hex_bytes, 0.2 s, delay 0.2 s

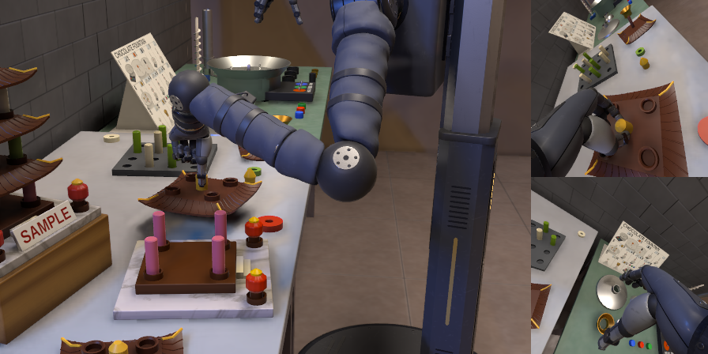R 36 224 1893, 0 100 0, -95 0 32, 96, tips 15 -12 123, 21 106 124, 4 106 125, -13 107 122, -28 104 102. L -125 453 1269, 2 100 0, 13 0 -99, 8, tips 15 -31 124, 15 -63 125, 7 -44 66, -10 -41 58, -21 -40 53. Base. Camera 540, 0 34 94, 100 0 0

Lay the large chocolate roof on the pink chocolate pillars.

8008008008008008000008008008008008008008008008008008008008008008007849C16A280D7F96A4FFF8008008008008008008017F97F28017F57F1800800800800800800
